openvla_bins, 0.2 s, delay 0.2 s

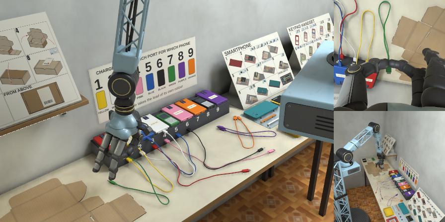R -137 150 1131, -4 86 51, -60 39 -70, 0, tips 0 -12 158, 30 95 176, 0 7 161, -30 104 173. Base. Camera 822, -8 -87 -48

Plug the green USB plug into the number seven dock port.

163 104 126 130 132 130 0 128 129 127 128 130 126 128 127 127 128 128 127 128 128 128
